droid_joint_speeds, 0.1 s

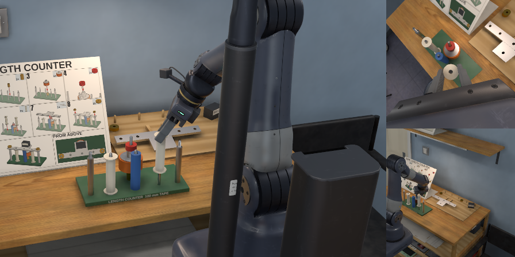R joints -3 14 111 38 45 -85, 427 115 1028, 23 45 -86, 89 -46 0, 34. Torso joints 525. Base. Camera -951 588 1805, 82 -33 -46, -35 -94 6

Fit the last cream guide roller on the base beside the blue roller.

[0.01, 0.25, 0.09, 0.26, -0.25, -0.36, 1.00, 0.000, 0.000, 0.000, 0.00]
